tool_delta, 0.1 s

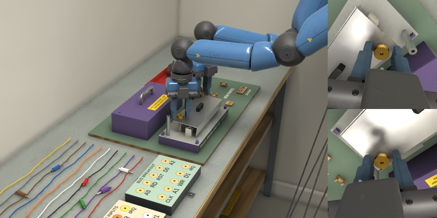R 151 763 1654, 0 100 0, -82 0 -58, 33. L 72 764 1483, 0 100 0, -99 0 -13, 33. Base. Camera 873, 1 45 89, 100 -2 0

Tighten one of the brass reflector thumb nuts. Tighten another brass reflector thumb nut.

R500499499500500443500 L500500499500500444500 B500500500
